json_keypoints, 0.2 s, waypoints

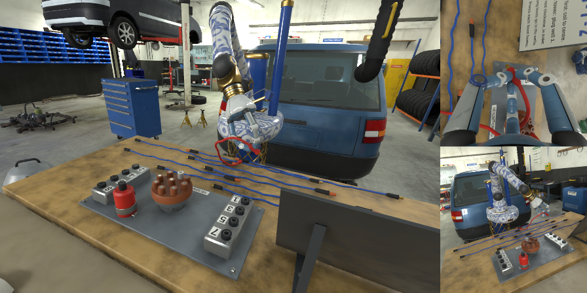R 578 212 216, 31 52 -80, 92 -37 12, 9, tips 0 -11 144, 12 5 145, -14 4 145. Base. Camera 1089 337 432, -84 -37 -39, -42 91 3
{"arm": {"points": [541.2, 150.0, 311.9, 565.0, 217.7, 214.6, 592.0, 206.7, 218.0], "thumb": [0.0, -10.7, 143.8], "index": [12.3, 4.9, 145.2], "middle": [-13.6, 3.7, 145.1]}, "base": [0.0, 0.0, 0.000]}

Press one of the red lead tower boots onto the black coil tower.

{"arm": {"points": [584.3, 70.2, 312.9, 619.9, 127.5, 213.1, 638.4, 123.4, 219.4], "thumb": [0.0, -2.5, 139.7], "index": [-4.7, -2.1, 136.2], "middle": [4.4, -2.4, 136.1]}, "base": [0.2, -0.2, 0.000]}
